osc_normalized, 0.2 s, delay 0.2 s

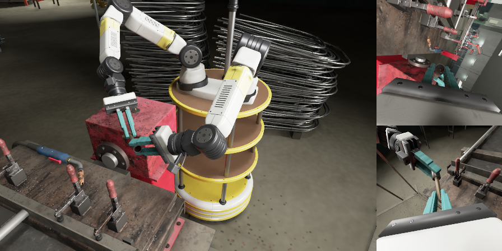R 699 -110 1011, 52 60 -61, 76 -65 0, 13. L 755 -46 1017, 0 -93 -37, 11 -37 92, 27. Camera 1239 343 1517, -75 -33 -57, -40 92 0

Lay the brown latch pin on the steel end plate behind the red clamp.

[0.000, 0.000, 0.000, 0.000, 0.000, 0.000, 1.00, -0.060, -0.067, -0.018, 0.000, 0.000, 0.000, 1.00]
